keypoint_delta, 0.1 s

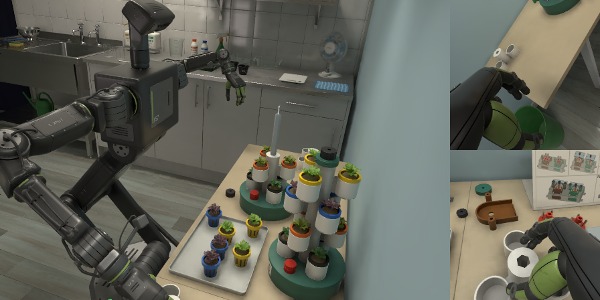R -87 662 542, 39 85 35, 66 0 -75, 62, tips 15 8 125, 24 85 126, 7 85 125, -10 40 66, -21 39 59. L 71 520 1624, 0 100 0, -66 0 75, 62, tips 15 -9 125, 24 -85 125, 6 -85 125, -10 -40 66, -21 -39 59. Base. Camera 734, 2 44 90, 100 -6 0

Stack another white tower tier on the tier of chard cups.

R500504500499500499499500499t500500500i500501500m500501500r500500500l500500499 L500500500497500504503500497t500501500i500499500m500500500r500500500l500500500 B500500500
